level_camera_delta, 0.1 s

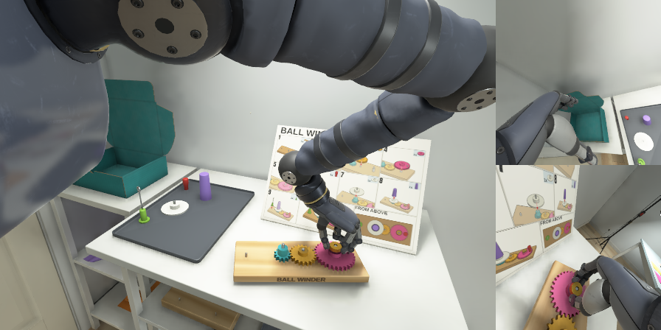R 205 415 504, 0 100 0, 98 0 -18, 21, tips 14 29 124, 24 63 126, 6 65 126, -10 41 57, -22 41 52. L -323 -73 787, 0 100 0, 1 0 -100, 96, tips 15 12 123, 21 -106 124, 4 -106 125, -13 -107 122, -28 -104 102. Camera 476, 0 39 92, 100 0 0

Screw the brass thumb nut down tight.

R500500499500501500504t500497500i500503500m500502500r500500500l500500501 L500500499
